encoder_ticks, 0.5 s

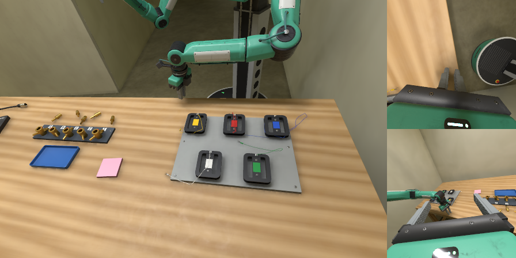R joints 25 29 8 114 -85 77 -26, 575 -233 404, 40 90 -15, 90 -42 -15, 110. L joints 50 30 -69 91 -122 83 158, 588 118 33, 4 -11 -99, -97 -24 -1, 14. Torso joints 717. Camera 1005 723 586, -40 -55 -74, -71 70 -13
2332,2375,2134,3347,1078,2926,1751,110,2621,2390,1266,3084,665,2990,3851,14,717

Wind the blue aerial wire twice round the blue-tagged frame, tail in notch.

2333,2375,2134,3348,1079,2926,1752,110,2712,2516,1194,3205,782,3008,3215,17,716
